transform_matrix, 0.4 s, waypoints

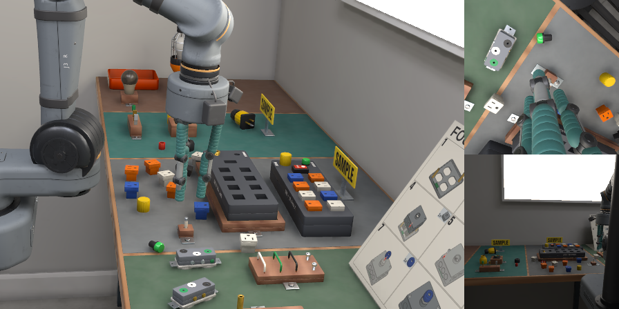R 418 -36 930, -3 6 -100, -98 20 4, 31. Base. Camera 229 -1182 1425, 21 91 -34, 98 -20 7
matrix: -0.204 -0.978 -0.032 0.418 -0.978 0.202 0.055 -0.036 -0.047 0.042 -0.998 0.930; gripper: 0.031
base: 0.000 0.000 0.000

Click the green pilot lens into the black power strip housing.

matrix: -0.497 -0.867 -0.043 0.393 -0.867 0.494 0.061 -0.061 -0.032 0.067 -0.997 0.910
base: 0.000 -0.001 0.000
